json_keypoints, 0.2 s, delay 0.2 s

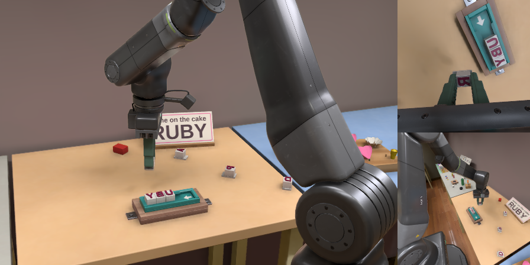R 513 203 98, 0 0 -100, -95 32 0, 22. Base. Camera -435 397 587, 87 -28 -40, -30 -95 3
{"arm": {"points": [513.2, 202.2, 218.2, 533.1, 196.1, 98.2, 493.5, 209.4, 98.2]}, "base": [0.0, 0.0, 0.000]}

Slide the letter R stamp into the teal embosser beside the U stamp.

{"arm": {"points": [459.4, 145.5, 212.6, 469.7, 144.8, 92.6, 449.3, 145.5, 92.6]}, "base": [-0.1, 0.0, 0.000]}
